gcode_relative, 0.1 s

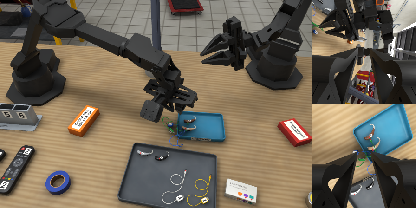R 310 31 81, -12 24 -96, 61 79 12, 26. L 259 110 238, 14 -96 -25, -6 -27 96, 22. Camera 826 -71 633, -71 6 -71, 9 100 -1

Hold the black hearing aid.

T1 G91 G1 X-0.1 Y-10.2 Z2.0 A1.1 B8.2 C-7.3 S25.8
T2 G91 G1 X13.1 Y-8.3 Z-11.0 A3.2 B-5.0 C-4.2 S21.6
